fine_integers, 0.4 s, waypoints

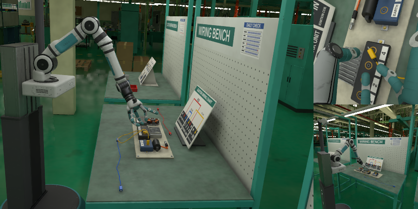R 666 -20 925, 57 -36 -74, -63 39 -67, 44, tips 0 -30 147, 113 -37 129, 18 24 147, -18 24 146, -113 -37 129. Base. Camera 895 -1758 1531, -8 96 -27, 99 10 6
66642,-1962,92546,-12893,23129,-8933,4369,0,-2987,14668,11303,-3675,12900,1767,2403,14680,-1758,2412,14648,-11306,-3678,12896,0,0,0

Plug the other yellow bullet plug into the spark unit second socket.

69366,-4431,89291,-13023,23029,-8861,4385,0,-2943,14668,11234,-3714,12893,1705,2366,14682,-1771,2416,14644,-11237,-3626,12893,-1,1,0
